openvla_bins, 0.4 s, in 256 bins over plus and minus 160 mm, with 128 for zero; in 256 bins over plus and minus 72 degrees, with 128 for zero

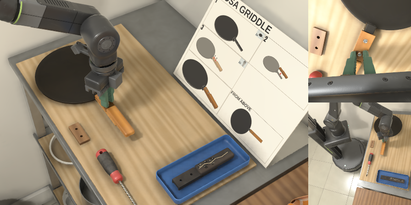R -128 -7 1279, 0 68 73, 51 -63 59, 14. Camera 996, 0 -68 -73

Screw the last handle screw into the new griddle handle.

128 129 130 128 126 127 32
